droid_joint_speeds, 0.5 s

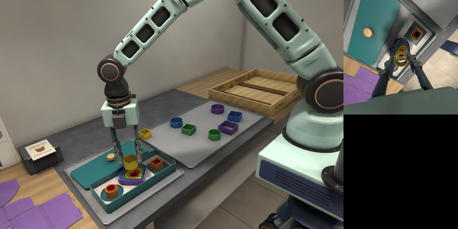R joints -34 37 11 94 -9 50 88, 423 346 107, -1 -1 -100, -65 -76 2, 43. Torso joints 400. Base. Camera -110 632 535, 67 -60 -44, -68 -73 -6

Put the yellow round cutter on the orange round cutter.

[-0.25, 0.31, -0.04, -0.44, -0.02, 0.12, 0.21, 0.76, 0.000, 0.000, 0.000, 0.000]
